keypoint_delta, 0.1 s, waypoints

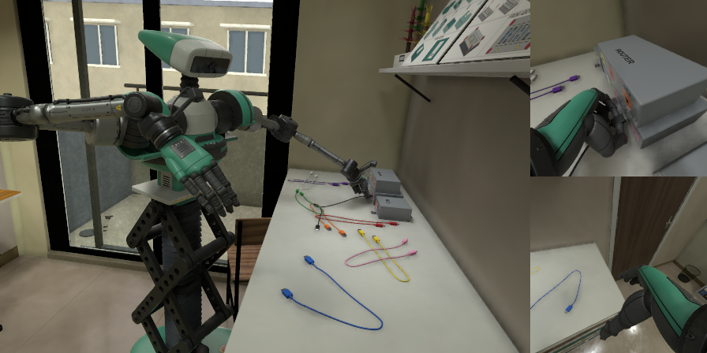R -84 247 676, 37 88 29, 61 0 -79, 96, tips 15 -12 123, 21 106 124, 4 106 125, -13 107 122, -28 104 102. L 517 550 1560, 49 87 -9, -22 2 -97, 4, tips 18 -33 106, 18 -59 108, 7 -45 63, -10 -43 56, -22 -42 51. Base. Camera 568, 2 29 96, 100 -5 0

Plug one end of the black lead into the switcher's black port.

R501499501499503498498502497 L504498506497498484495502476t502484491i503516490m500500500r500500500l501500502 B500500500
